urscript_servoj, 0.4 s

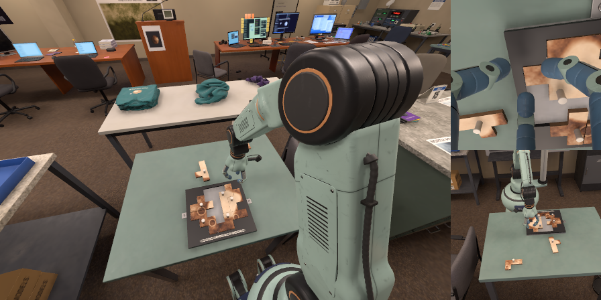R joints 2 16 117 1 38 -136, 403 -11 82, 0 0 -100, -70 72 0, 34, tips 0 -25 147, 21 12 147, -21 12 147. Torso joints 253. Base. Camera 49 180 663, 65 -26 -71, -37 -93 0
servoj([0.0285, 0.2714, 2.0458, 0.0100, 0.6656, -2.3760])
rq_move(195)
set_thumb([0.000, -0.025, 0.147])
set_index([0.021, 0.012, 0.147])
set_middle([-0.021, 0.012, 0.147])
set_torso([0.253])
set_base([0.000, 0.000, 0.0000])

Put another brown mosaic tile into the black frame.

servoj([0.1312, 0.4441, 1.7469, 0.0322, 0.7926, -2.4635])
rq_move(194)
set_index([0.022, 0.012, 0.147])
set_middle([-0.022, 0.013, 0.147])
